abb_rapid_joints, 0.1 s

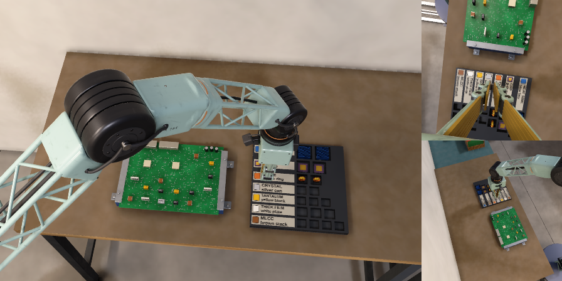R joints 56 50 81 0 50 34, 540 -750 953, -1 2 -100, 100 -1 -1, 11. Torso joints 153. Base. Camera -82 -637 2223, 49 4 -87, 7 -100 -1
MoveAbsJ [55.9,50.0,80.6,0.5,50.4,34.3], vmax, fine, tool0;
g_MoveTo 11.2;
Set_torso [153.0];
Set_base [0.0,0.0,0.0];

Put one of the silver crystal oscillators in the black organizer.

MoveAbsJ [58.0,53.1,74.0,-0.1,52.9,32.7], vmax, fine, tool0;
g_MoveTo 0.3;
Set_base [-0.1,0.0,0.0];
